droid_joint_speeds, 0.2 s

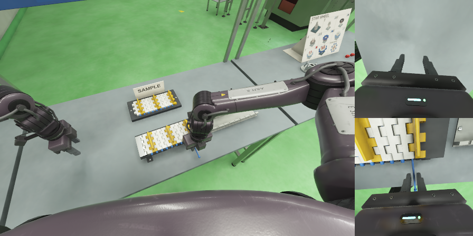R joints 86 33 -112 113 -69 -12 -28, 371 -106 57, 0 0 -100, 29 -96 1, 14. L joints 111 78 -128 109 -72 -2 -132, 395 397 111, 0 0 -100, 95 32 0, 50. Torso joints 806. Base. Camera 128 -4 666, 56 -5 -83, -8 -100 0

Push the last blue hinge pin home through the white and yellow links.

[-0.02, 0.05, -0.02, 0.13, 0.00, -0.07, 0.06, 0.87, 0.00, 0.01, 0.00, 0.01, 0.00, 0.00, 0.00, 0.55, 0.000, 0.000, 0.000, 0.00]
